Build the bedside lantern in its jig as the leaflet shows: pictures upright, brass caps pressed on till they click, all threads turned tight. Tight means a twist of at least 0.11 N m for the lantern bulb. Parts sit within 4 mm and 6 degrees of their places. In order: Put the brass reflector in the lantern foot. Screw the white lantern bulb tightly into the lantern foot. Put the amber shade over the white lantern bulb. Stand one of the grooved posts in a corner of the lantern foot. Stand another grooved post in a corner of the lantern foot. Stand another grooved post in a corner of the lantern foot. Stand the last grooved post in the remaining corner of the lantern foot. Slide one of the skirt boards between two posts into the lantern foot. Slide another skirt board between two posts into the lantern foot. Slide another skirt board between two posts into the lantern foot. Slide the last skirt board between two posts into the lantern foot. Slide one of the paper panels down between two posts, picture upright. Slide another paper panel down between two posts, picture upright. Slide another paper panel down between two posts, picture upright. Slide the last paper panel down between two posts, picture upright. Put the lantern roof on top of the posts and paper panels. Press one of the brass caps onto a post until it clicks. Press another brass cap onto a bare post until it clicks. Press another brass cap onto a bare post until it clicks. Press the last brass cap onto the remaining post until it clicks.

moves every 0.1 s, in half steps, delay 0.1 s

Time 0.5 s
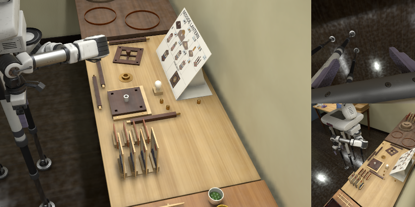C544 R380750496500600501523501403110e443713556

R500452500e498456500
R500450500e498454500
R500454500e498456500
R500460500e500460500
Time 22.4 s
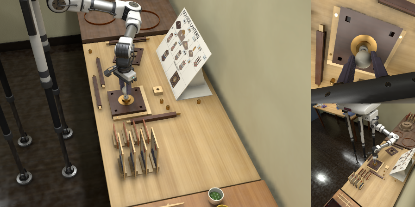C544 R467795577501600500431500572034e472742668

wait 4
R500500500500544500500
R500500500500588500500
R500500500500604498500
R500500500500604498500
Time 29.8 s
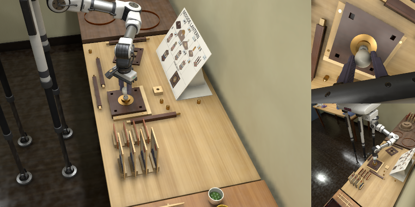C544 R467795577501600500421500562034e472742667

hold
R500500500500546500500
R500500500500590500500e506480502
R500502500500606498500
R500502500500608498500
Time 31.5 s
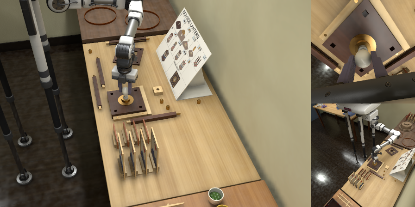C544 R467796577499600499589500455034e475724667

R500502500500608498500
R500502500500608498500e502488498
R500502500500608498500
R500502500500608498500
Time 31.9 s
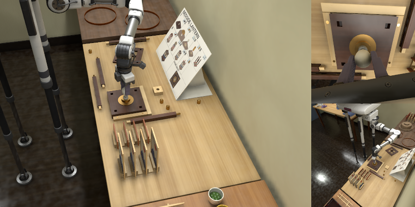C544 R467796577499600500529500404034e476721666

R500502500500608498500
R500502500500608498500
R500502500500606498500
R500502500500606498500
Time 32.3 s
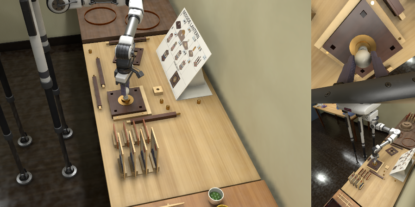C544 R467796577500600500451500413034e476718665

R500502500500608498500e500494500
R500502498500602498509
R500502498500564500500
hold
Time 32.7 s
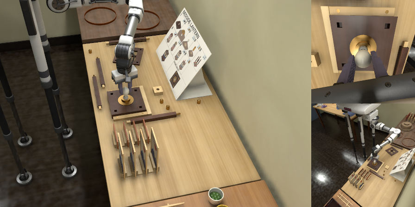C544 R467796577500600500407500462034e476716665

hold
R500500500
hold
R500498500500492500500
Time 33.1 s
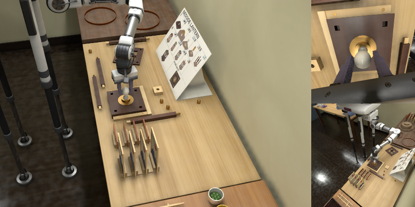C544 R467796577500600500407500463043e476716665

R500500500500456500500
R500500500500416500500
R500500500500396500500e500512504
R500500500500392502500
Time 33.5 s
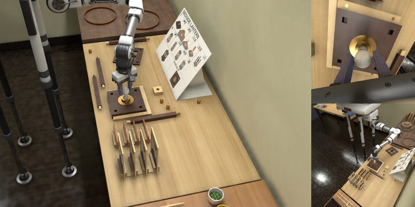C544 R467796577500600500438500422043e476717665

R500500500500392502500
R500498500500392502500e498516504
R500500500500392502500
R502502500500392500500
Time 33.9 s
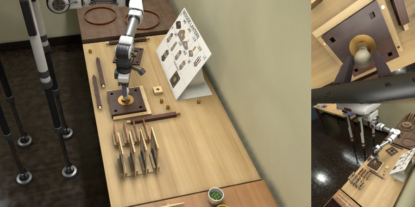C544 R467796577499600500514500401043e476721666

R500504500500394500500
R500500500500394502500
R500498500498392502500
R500500500498392500500e498518506
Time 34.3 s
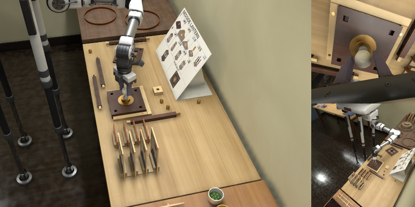C544 R467796577499600500581500441043e475723667

R500500500500392500500
R500500500500392502500
R500498500500392502500e496522502
R500500500500392502500
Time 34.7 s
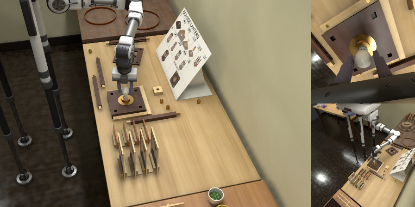C544 R467796577500600500598500518043e475728667

R502502500500394500500
R500502500500394500500
R500500500500392500500
R500500500500392502500e494530502
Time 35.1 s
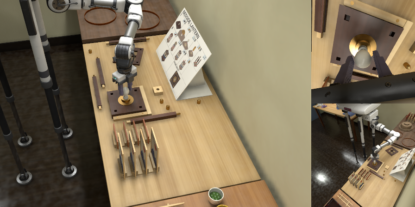C544 R467796577500600500555500583043e474732668

R500500500500392502500
R500500500500392500500
R500500500500394500500
R500500500500394500500
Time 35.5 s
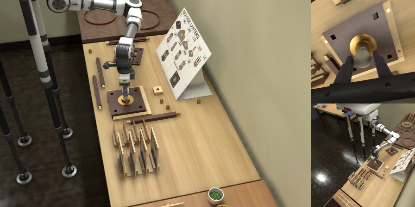C544 R467796577500600500479500598043e473737668

R502500502500392500500
R500500500498400502500
R500500500500436502500
hold
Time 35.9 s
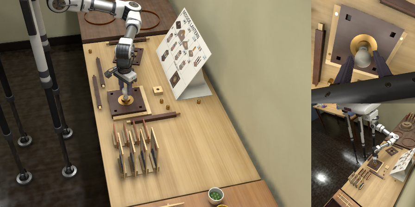C544 R467796577500600500422500563043e472742668

hold
R500500500500500498497
hold
hold
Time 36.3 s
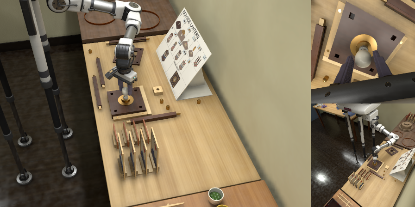C544 R467796577501600500421500562043e472742667

hold
R500500500500502502497
hold
R500500500500500500497
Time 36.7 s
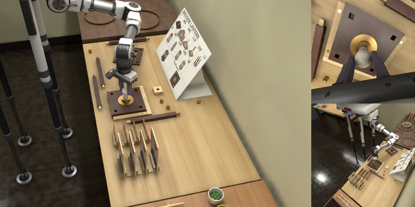C544 R467796577500600500422500562036e472742667

hold
R502500500500500500497
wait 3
R500500500500544498500e502494502
R500500500500588498500
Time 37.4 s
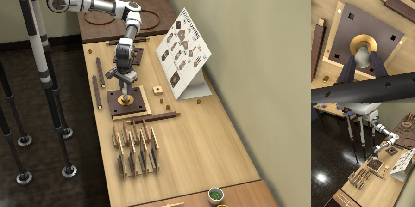C544 R467796577500600500424500565034e472742667

R500500500500606498500
R500500500500608498500
R500500500500608500500
R500500500500608500500
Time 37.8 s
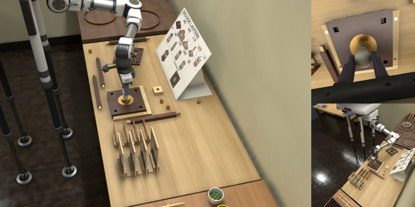C544 R467796577501600500493500600034e473735668

R500500500500608498500
R500500500500602498500e504482500
R500500500500578498500
R500500500500550500500
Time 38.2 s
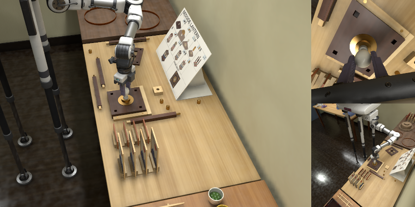C544 R467796577500600499563501577034e474731668

R500500500500538500500
R500500500502536498500
R500500500502536498500
R500500502500540500500
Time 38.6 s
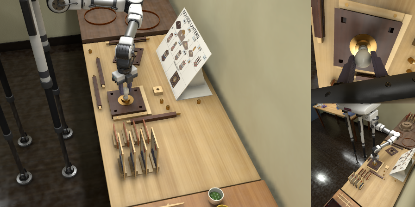C544 R467796577500600500583500555034e475729667

R500500502500564500500
R500500500500590498500
R500502500500604498500
R500502500500608498500e502486496
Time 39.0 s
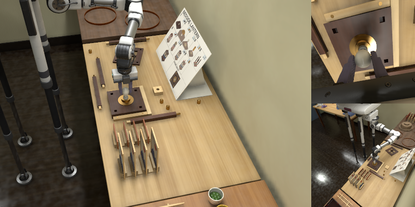C544 R467796577499600499600501504034e475726667

R500502500500608498500
R500502500500608498500
R500502500500608498500
R500502500500608496500
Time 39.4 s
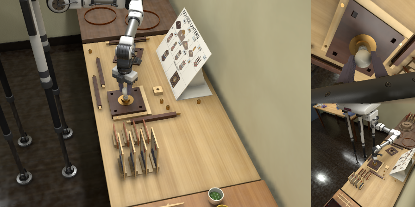C544 R467796577499600500572501431034e476722666

R500502500500608496500
R500502500500606498500e500494498
R500502500500606500500
R500502500500608500500
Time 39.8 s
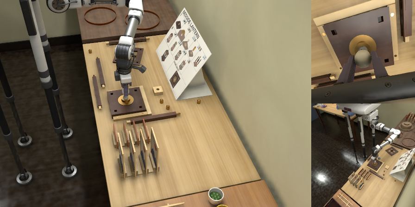C544 R467796577499600500500500400034e476720666

R500502500500608498500
R500502500500608498500
R500502500500608498500e502490496
R500502498500600498509
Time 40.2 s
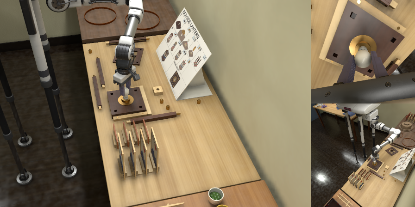C544 R467796577500600500428500431034e476717665

R500500498500562498500
R500500498500522500500
R500500498500504500500
hold
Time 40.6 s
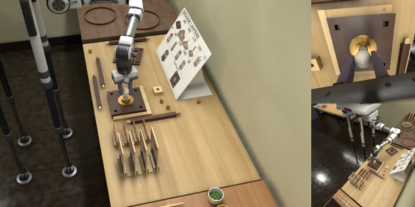C544 R467797577500600500407500463043e476716665

hold
R500500502500492500500
R500500502500454500500
R500500500500416500500
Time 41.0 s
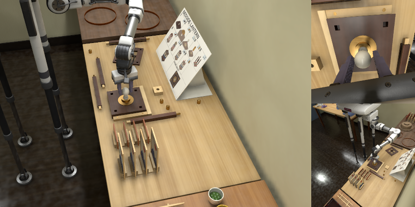C544 R467797577500600500410500457043e476716665

R500500500500396502500
R500500500500392502500e498518504
R500500500500392502500
R500502498500394500500
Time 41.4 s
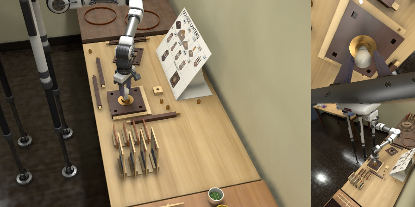C544 R467796577499600500465500406043e476719666

R500502500500394500500
R500498500500392500500
R500500500500392502500
R500500500500392502500
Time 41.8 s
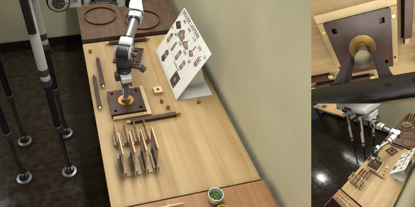C544 R467797577500600500543500410043e476721666

R502500500500392502500e498524506
R500500500498394500500
R500500500498394500500
R500498500500392502500
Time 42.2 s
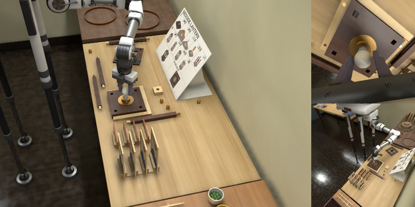C544 R467797577500600499595500468043e475726667

R500500500500392502500
R502500500500394500500
R500500500500394500500e496524502
R500500500500392502500
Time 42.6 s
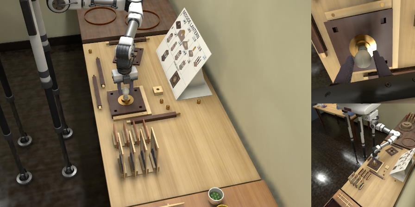C544 R468796577500600500589500546043e475730667

R500502500500392502500
R500502500500392500500
R500500500500394500500
R500500500500394502500e494528502
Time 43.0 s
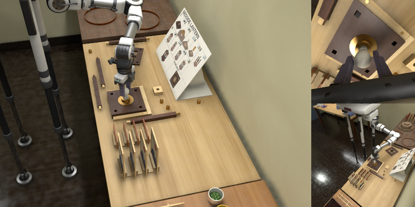C544 R467797577501600500528500596043e474734668

R500500500500392502500
R502500500500400500500
R502500500500438500500
R500500500500478500500
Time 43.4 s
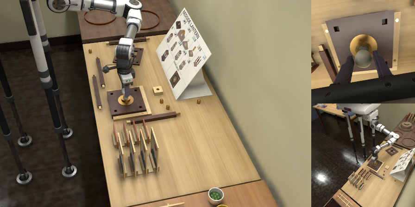C544 R468797577501600500456500590043e472739668

R500500500500496500500
R498500500500500500497
hold
R500500500
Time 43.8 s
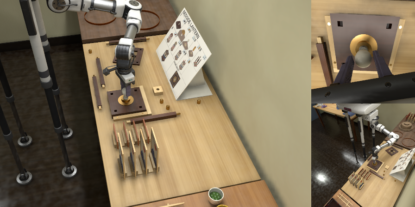C544 R467797577500600500452500588043e472739668

hold
R500500500500500500497
hold
R500500500500500500497
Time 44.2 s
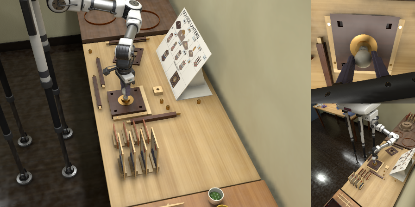C544 R467797577500600500452500588037e472739668

hold
R500500500500500500497
hold
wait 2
R500500500500542500500
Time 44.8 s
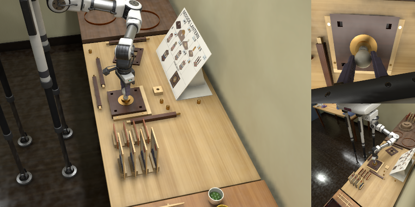C544 R467797577500600500452500588034e472739668

R500500500500582498500
R500500500500598498500e504482500
R500500500500600498500
R500500500500600500500
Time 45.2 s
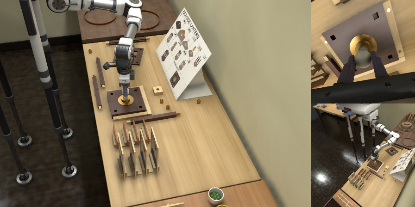C544 R467797577501600500517500598034e473735668

R500500500500600500500
R500500500500598498500
R500500500500598498500
R500500500502600498500
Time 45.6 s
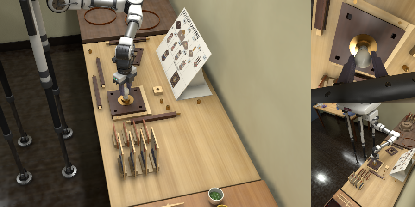C544 R467797577500600499579501561034e474730668

R500500500502600498500
R500500500500600498500e502488498
R500500500500598498500
R500500500500598498500
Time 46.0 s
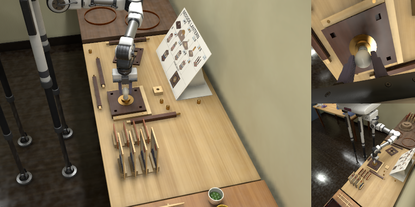C544 R467797577499600499600501491034e475726667

R500502500500600498500
R500502500500600498500
R500502500500596498500
R500500500500582498500
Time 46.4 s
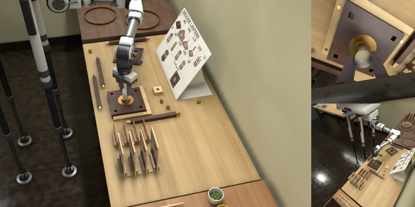C544 R467797577499600500568500427034e476722666

R500500500500566498500
R500500500500556498500
R500500500500556498500e500502500
R500500500500556500500
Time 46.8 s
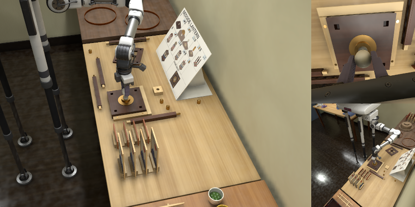C544 R467797577500600500528500404034e476721666

R500500500500552500500
R500500500500534498500
hold
hold
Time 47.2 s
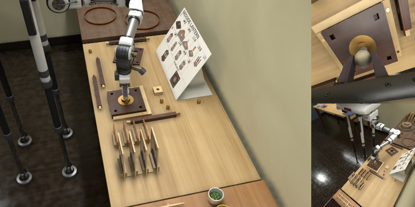C544 R467797577500600500504500400034e476720666

R500500500500502502516
hold
R500500500500500500500
hold
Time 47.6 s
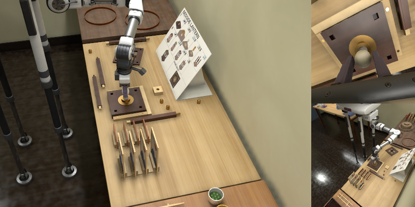C544 R467797577499600500504500400050e476720666

R500496500
R500472500
R500444506
R506430532500496500500
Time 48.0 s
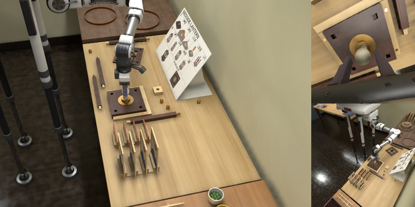C544 R467791577500600500504500400050e476717667

R514432562500492500522
R520438588500490500500
R522444604500488500500
R524446612500486500500
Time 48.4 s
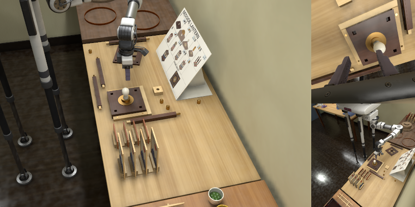C544 R471777595500600499511499401071e470709685

R524448612502486500500
R524448612502486500500
R524446612502486500500
R524446612502486502500
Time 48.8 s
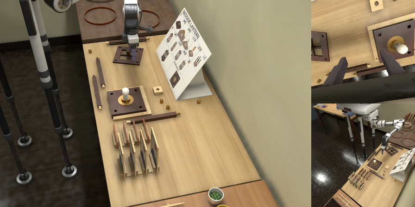C544 R476765619500600500522500402072e456702708

R526448612502486502500
R526450610500486500500
R528450612500486500500
R532456614502486500500
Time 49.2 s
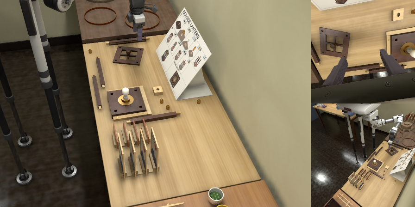C544 R482754643500600499532499405072e439699723

R538464614502486500500
R544474614502486500500
R548482614500486500500
R554494612500486500500
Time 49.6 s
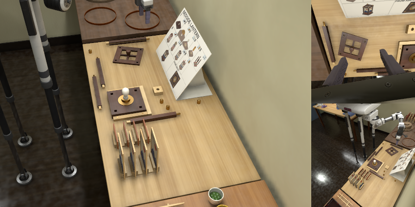C544 R491748668499600499541499409072e426698731

R560504610502486500500
R566518602502484498500
R572534596502484498500
R578548588500486500500
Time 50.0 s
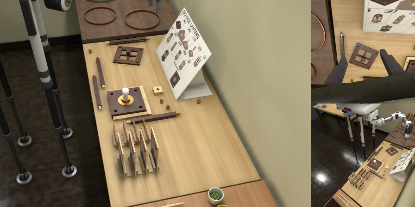C544 R505751691500600499551500414072e425702733

R580558578500486500500
R582568568502486498500
R584576562502486498500
R584578560502486498500
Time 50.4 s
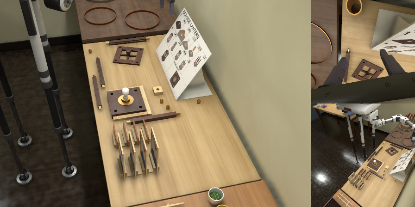C544 R522765707499600499560500420072e434709729

R582578558502486498500
R576578550502486498500
R564574542500488498500
R542564526
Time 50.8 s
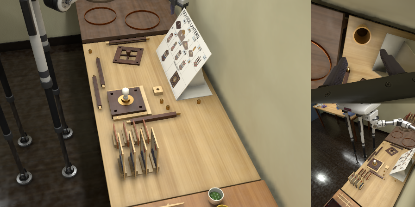C544 R537781719499600499568500427072e447717719

R520552510502498498500
R508532500
hold
hold
